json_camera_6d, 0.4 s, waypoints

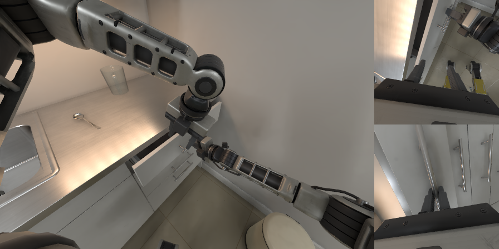R 25 89 621, -62 -20 76, 25 86 44, 12. L -20 43 378, -26 61 75, 81 56 -17, 55. Base. Camera 1277, 0 -76 -66
{"right": {"position": [0.025, 0.089, 0.621], "rotation": [0.738, -0.466, 0.488, 0.255, 0.862, 0.437], "gripper": 0.012}, "left": {"position": [-0.020, 0.043, 0.378], "rotation": [0.525, -0.560, 0.641, 0.809, 0.562, -0.172], "gripper": 0.055}, "base": [0.000, 0.000, 0.000]}

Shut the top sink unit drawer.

{"right": {"position": [-0.027, 0.056, 0.654], "rotation": [0.743, -0.459, 0.488, 0.248, 0.865, 0.436], "gripper": 0.000}, "left": {"position": [-0.020, 0.043, 0.378], "rotation": [0.525, -0.559, 0.641, 0.809, 0.562, -0.173], "gripper": 0.055}, "base": [0.000, 0.000, 0.000]}
